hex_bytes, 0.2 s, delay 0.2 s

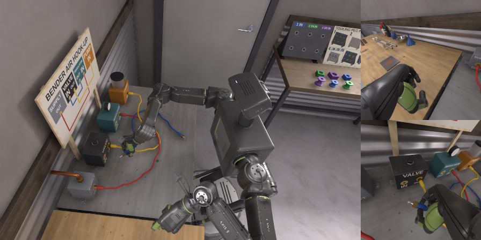R -176 949 561, -11 93 -34, -61 20 76, 3, tips 17 33 106, 18 58 109, 7 45 62, -10 44 55, -22 42 50. L 2 860 249, -35 90 26, 59 0 80, 12, tips 17 -27 107, 17 -66 108, 6 -44 74, -10 -40 66, -22 -39 60. Base. Camera 1911, 7 76 64, 100 -9 0

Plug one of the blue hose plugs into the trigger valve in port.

8678208608228AFA61FFF800800800800800800800800800800800800800800800800800800800800800DE4800800800800800800800800800800800800800800800800800800
